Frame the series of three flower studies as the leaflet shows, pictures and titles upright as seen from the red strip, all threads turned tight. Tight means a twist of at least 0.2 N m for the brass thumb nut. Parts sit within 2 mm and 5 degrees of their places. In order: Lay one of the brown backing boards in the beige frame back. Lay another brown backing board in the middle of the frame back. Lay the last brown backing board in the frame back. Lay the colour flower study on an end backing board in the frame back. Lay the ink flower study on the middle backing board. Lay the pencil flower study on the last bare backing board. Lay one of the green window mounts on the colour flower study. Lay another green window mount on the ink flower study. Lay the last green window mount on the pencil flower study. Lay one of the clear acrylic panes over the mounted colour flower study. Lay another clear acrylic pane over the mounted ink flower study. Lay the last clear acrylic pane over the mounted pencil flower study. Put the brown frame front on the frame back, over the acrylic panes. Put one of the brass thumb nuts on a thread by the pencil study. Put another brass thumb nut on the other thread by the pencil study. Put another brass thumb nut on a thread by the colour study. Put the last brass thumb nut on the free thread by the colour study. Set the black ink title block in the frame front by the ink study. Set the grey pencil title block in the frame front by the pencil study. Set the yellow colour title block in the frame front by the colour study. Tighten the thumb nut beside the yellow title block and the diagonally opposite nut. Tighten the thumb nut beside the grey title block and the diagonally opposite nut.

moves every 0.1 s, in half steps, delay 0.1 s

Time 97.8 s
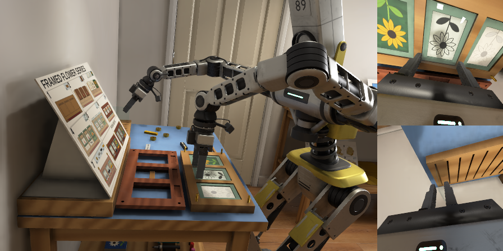C516 R432582562443582490517499401020e531524588 L514593446496600494511494401084e564505406

L502504499509500501500
L504502501
Le501492504
hold
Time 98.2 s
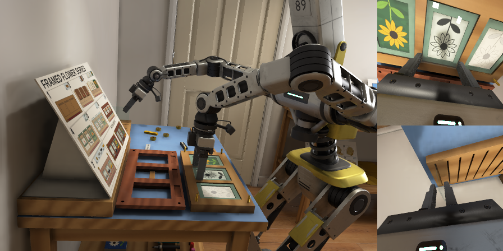C516 R432582562443582490517499401020e531524588 L515594446495600500511500401084e565506403

hold
hold
R500500500502500499480 L500500500500500500510
L500500500500500500508
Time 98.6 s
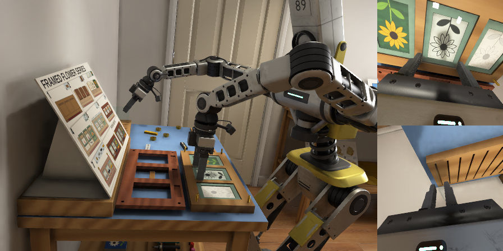C516 R432582562443582490517499401020e531524588 L515594446495600499511500401084e565505403

R500500500500500500500
R500500500
R500488500 L500490500
R500466500 L500474500
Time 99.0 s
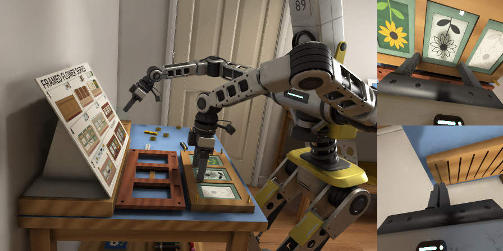C516 R432582563444582490517500401002e531523588 L515594446495600499511500401092e565505403

R520452502 L495454504504498501500
R555456508 L485436513509498501500
R585468511 L476434524516496504500
R602476512497500499500 L466444533522494504500
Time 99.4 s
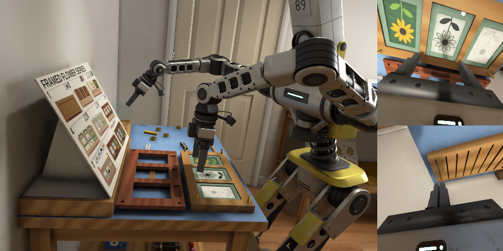C516 R440573564443582491517500401002e540523597 L513583448494600504512505401092e567502402

R605482493493498498500 L461458535526494504503
R598484465486496496500 L459468538528494504500
R587486435479496494500 L459472538528494504500
R570488409472494492500 L457474538528494504500e490518503
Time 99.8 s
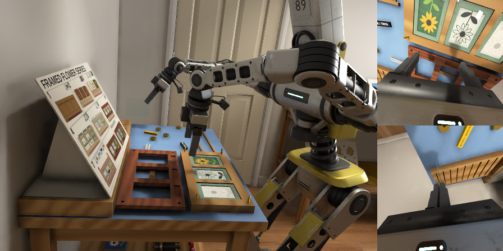C516 R459570562444582486518495402002e552529605 L506575455492598520516521404095e566505401

R560492396468494491500 L459472538527494506500
R554492391466492492500 L459472538527492506500
R554492391466492492500 L459472536527492506500
R552490392468492491500 L459472536528494504500
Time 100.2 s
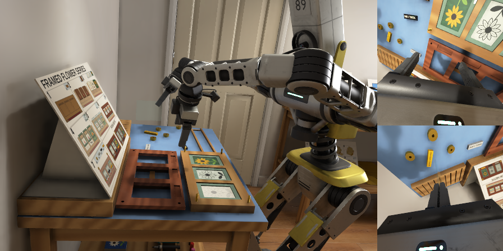C516 R472567541450579466521473406002e554530607 L497569463487591539519541411095e564509402

R553488394468494491500 L459470538528494504503
R553488394468494491500 L459470538526494504500
R553488394466492492500e481484487 L458474540527494506500
R553490396466492492500e476482482 L457482545527494506500
